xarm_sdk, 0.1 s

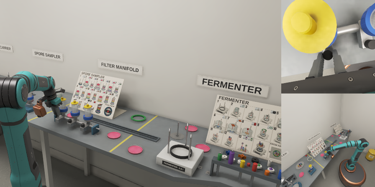R 367 401 87, 24 8 -97, 34 -94 0, 23. Base. Camera -167 -1050 745, 62 72 -33, 76 -64 3
arm.set_servo_cartesian([367.3, 400.7, 87.4, 179.9, -14.8, 19.6])
arm.set_gripper_position(175)
base.move(0.0, 0.0, 0.0)

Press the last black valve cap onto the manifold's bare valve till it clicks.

arm.set_servo_cartesian([367.3, 401.1, 74.4, 179.9, -14.8, 19.6])
arm.set_gripper_position(0)
base.move(0.1, 0.0, 0.0)
